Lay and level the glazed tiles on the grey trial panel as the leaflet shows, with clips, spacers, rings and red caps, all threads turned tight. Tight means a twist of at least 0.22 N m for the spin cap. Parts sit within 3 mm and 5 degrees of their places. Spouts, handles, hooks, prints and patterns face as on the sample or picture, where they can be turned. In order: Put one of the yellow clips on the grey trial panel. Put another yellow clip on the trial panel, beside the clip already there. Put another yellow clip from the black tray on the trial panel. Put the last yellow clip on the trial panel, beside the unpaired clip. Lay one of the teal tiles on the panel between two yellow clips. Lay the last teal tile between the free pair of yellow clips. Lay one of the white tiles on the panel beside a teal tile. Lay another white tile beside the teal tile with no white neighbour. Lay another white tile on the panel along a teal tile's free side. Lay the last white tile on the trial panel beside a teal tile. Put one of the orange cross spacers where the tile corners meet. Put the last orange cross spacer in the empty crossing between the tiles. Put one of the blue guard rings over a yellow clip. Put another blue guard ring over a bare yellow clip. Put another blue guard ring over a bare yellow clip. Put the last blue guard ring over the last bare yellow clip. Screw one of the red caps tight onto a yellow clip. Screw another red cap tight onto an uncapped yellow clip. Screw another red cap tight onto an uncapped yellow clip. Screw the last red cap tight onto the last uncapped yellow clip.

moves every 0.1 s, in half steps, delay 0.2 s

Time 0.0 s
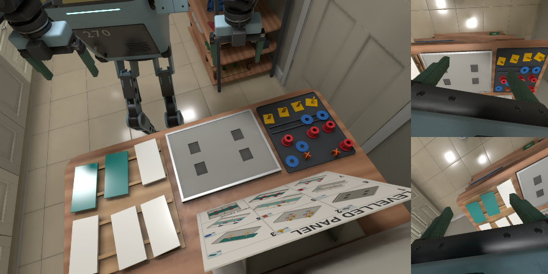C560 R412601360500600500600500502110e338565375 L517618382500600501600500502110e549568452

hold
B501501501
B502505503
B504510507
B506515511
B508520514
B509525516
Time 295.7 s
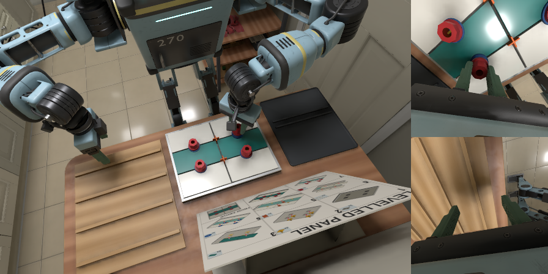C560 R415651333500600500470500595082e347598369 L518662352500600500426500567028e584595391

L500502500500502500500
hold
L500502500500500500510
L500502500500500500507
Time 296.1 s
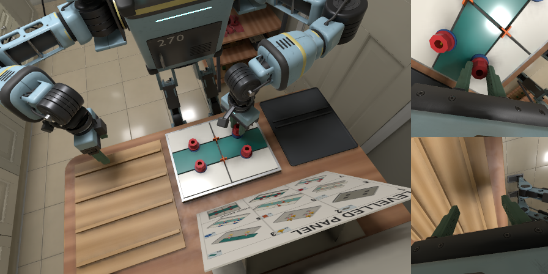C560 R415651333500600500470500595082e347598369 L518662352500600500436500577028e584595391

hold
hold
L500500500500494500500
L500500500500464500500
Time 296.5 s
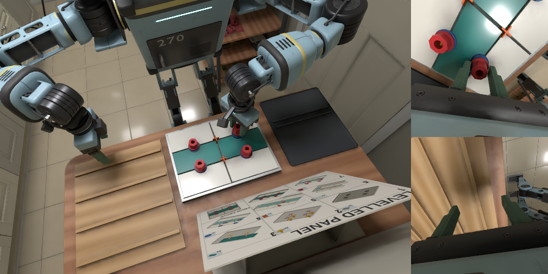C560 R415651333500600500470500595082e347598369 L518663352500600500437500577035e584595391

L500500500500432500500e500494500
L500500500500404500500
L500498500500388500500
L500500500499382502500e498498499
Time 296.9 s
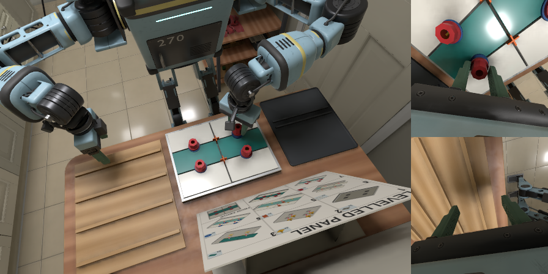C560 R415651333500600500470500595082e347598369 L518663352501600500409501542035e583595391

L500500500499380502500
L500500500499380502500
L500500500502380501500e500500500
L500500500502380501500
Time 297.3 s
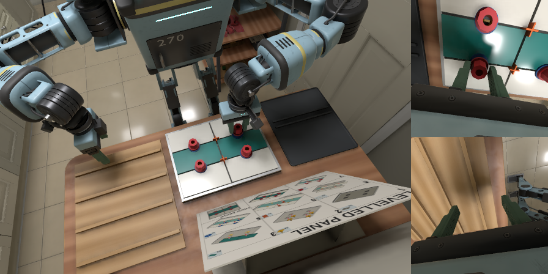C560 R415651333500600500470500595082e347598369 L518663352500600500405500467035e584595391

L500500500500380500500e500496500
L500500500500380500500
L500498500499380502500
L500500500499380502500e500498500
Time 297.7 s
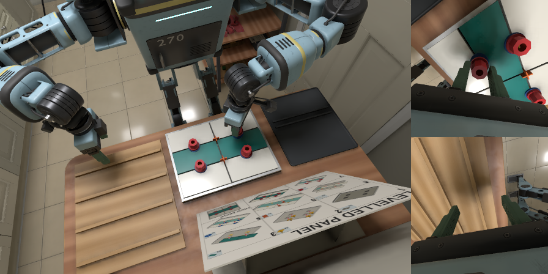C560 R415651333500600500470500595082e347598369 L518663352501600500466500406035e583595391

L502500501500380500500
L500500500500380500500
L498500499501380502500e500498500
L500500500501380502500
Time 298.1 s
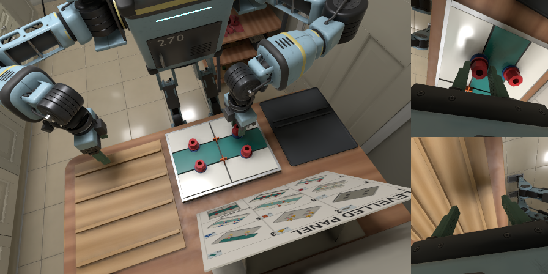C560 R415651333500600500470500595082e347598369 L518662352501600499560499420035e583595391

L500500500499380502500
L500500500500380500500e500500500
L500500500500380500500
L500500500499380502500e500496500
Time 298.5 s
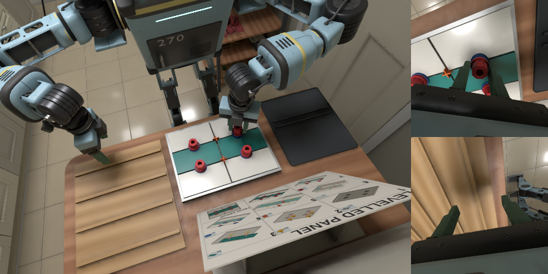C560 R415651333500600500470500595082e347598369 L518663352500600500599500485035e584595391

L500500500499380502500
L500498500501380502500
L500500500501382502500e498498499
L500502500500394500500
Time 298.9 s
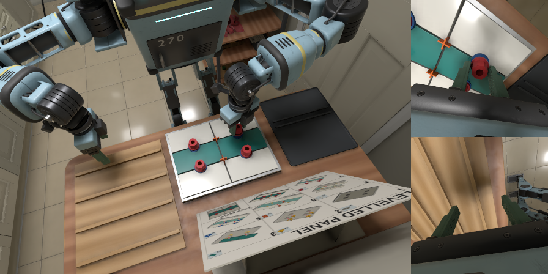C560 R415651333500600500470500595082e347598369 L518662352500600500566500575035e584595391

L500500500500414500500
L500500500500450500500
hold
L500500500
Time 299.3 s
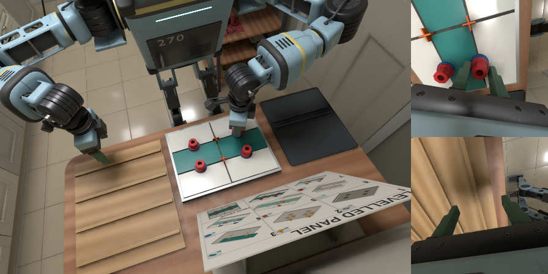C560 R415651333500600500470500595082e347598369 L518662352501600500510500599035e583595391

hold
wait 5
L502500501500500500465
hold
L500500500
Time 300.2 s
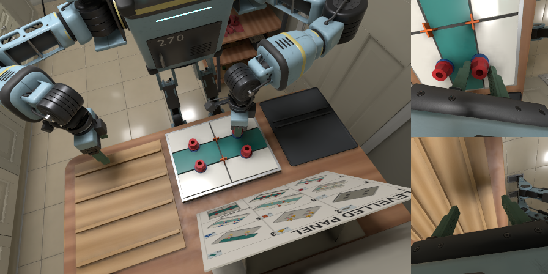C560 R415651333500600500470500595082e347598369 L519662352501600500510500600035e584595391

hold
L500500500500518500500
L500500500500550500500
L500500500500584500500e500496500
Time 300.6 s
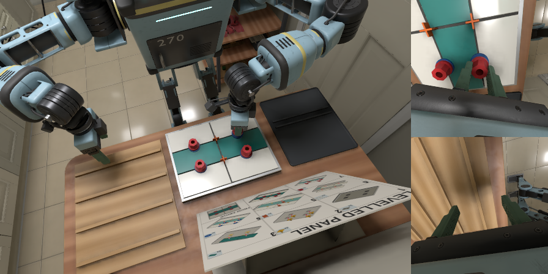C560 R415651333500600500470500595082e347598369 L519662352501600500515500599028e584595391

L498500499500606500500
L498500499500616500500
L500500500500620500500e500500500
L500500500500620500500
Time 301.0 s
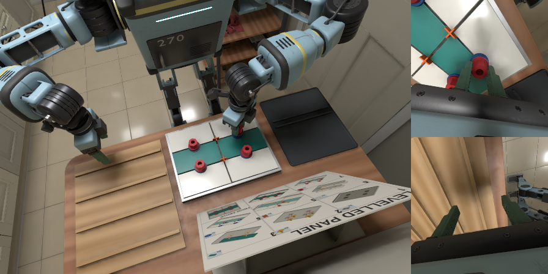C560 R415651333500600500470500595082e347598369 L519662352501600500569500573028e584595391

L500500500498620499500e498498499
L500500500499620498500
L500500500501620498500
L500500500501620498500e500498500
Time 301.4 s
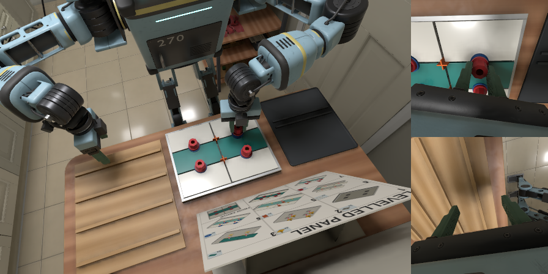C560 R415651333500600500470500595082e347598369 L518663352500600500598500482028e584595391

L502500501500620500500
L502500501498620499500e498496499
L502500501499620498500
L502500501499620498500
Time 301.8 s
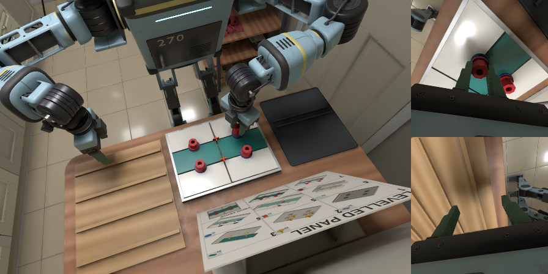C560 R415651333500600500470500595082e347598369 L518663352500600500558500418028e584595391

L502500499499620498500e500498500
L502500499499620498500
L502500499499622498500
L501500498499620498500e500496500
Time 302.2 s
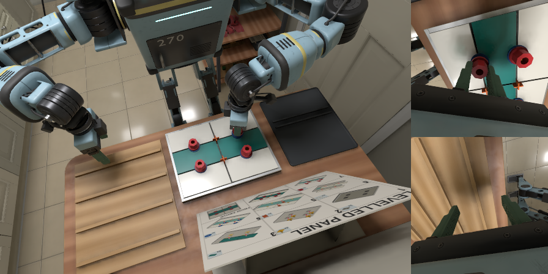C560 R415651333500600500470500595082e347598369 L518663352500600500463500407028e584595391

L501500498498620499500
L501500498498620499500
L501500498498620499500e500498500
L501500498498622499500
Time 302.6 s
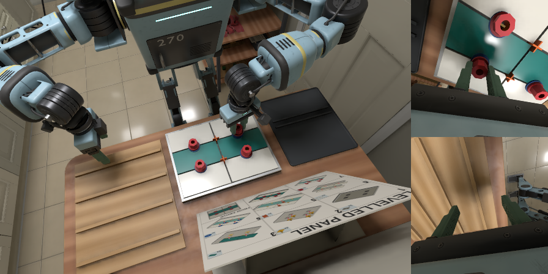C560 R415651333500600500470500595082e347598369 L519663352500600500405500470028e584596391

L501500498498620499500
L501500498498612499500e500496500
L501500498498598499500
L499500498498570499500
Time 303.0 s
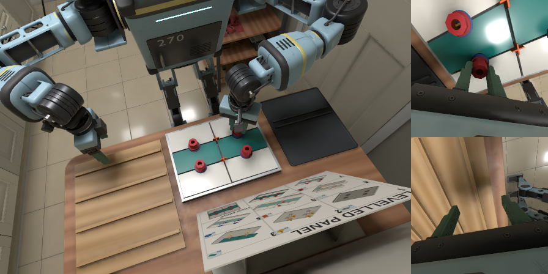C560 R415651333500600500470500595082e347598369 L519663352500600500416500554028e584595391

L499500498498532499500
hold
hold
L500500500500500500510
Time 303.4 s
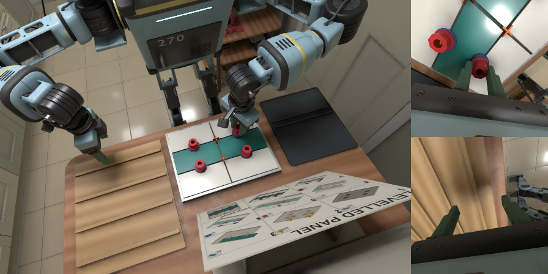C560 R415651333500600500470500595082e347598369 L519663352501600500437500577028e584595391

L500500500500500500507
hold
hold
L500500500500494500500
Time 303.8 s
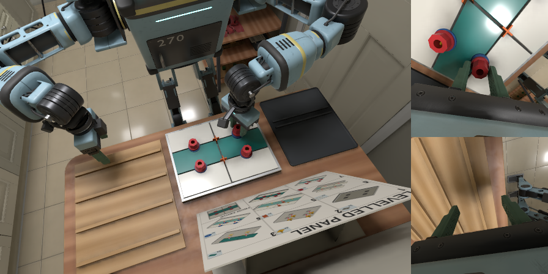C560 R415651333500600500470500595082e347598369 L519663352501600500437500578035e584595391

L500500500499466502500
L500500500499432502500e498496499
L500500500500404500500
L500500500500388500500
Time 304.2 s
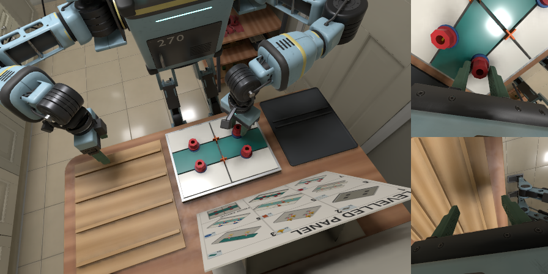C560 R415651333500600500470500595082e347598369 L519663352500600500419500559035e584595391

L500502500500382500500e500500500
L500500500499380502500
L498498499499380502500
L500500500501380502500e500498500
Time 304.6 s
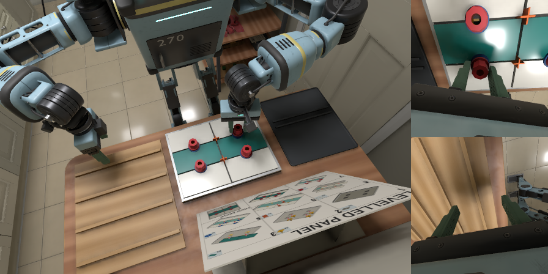C560 R415651333500600500470500595082e347598369 L519663352500600499402500479035e584595391

L500500500502380501500
L500500500500380500500
L500500500500380500500e500500500
L500500500499380502500
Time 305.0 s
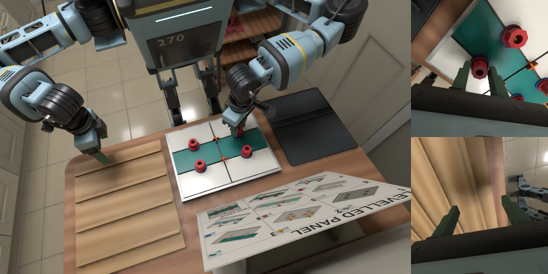C560 R415651333500600500470500595082e347598369 L519663352500600500455500411035e584595391

L500500500499380502500e500498500
L500502500502380501500
L500500500502380501500
L500500500499380502500e500498500
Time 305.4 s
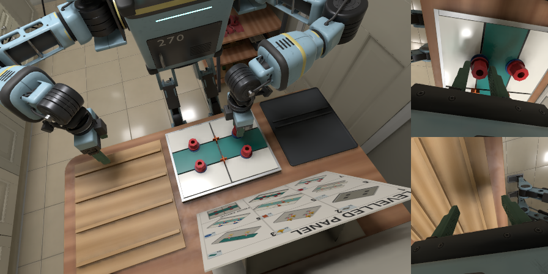C560 R415651333500600500470500595082e347598369 L519663352500600500541500409035e584595391

L500500500499380502500
L500500500499380502500
L500500500502380501500e500498500
L500500500502380501500
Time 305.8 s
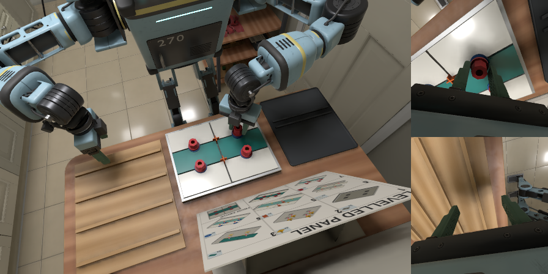C560 R415651333500600500470500595082e347598369 L519663352500600499597500474035e584596391

L500498500499380502500
L500500500499380502500e503498503
L500500500500380500500
L500500500500382500500
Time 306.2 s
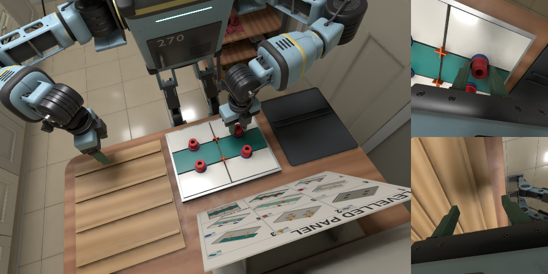C560 R415651333500600500470500595082e347598369 L519663352500600500581500558035e584595391

L500502500499396502500e502500501
L500500500499414502500
L500500500500448500500
hold
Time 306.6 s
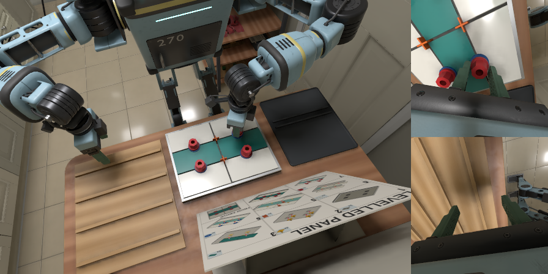C560 R415651333500600500470500595082e347598369 L519663352500600499525500597035e584595391

hold
hold
L500500500500500500465
hold
hold
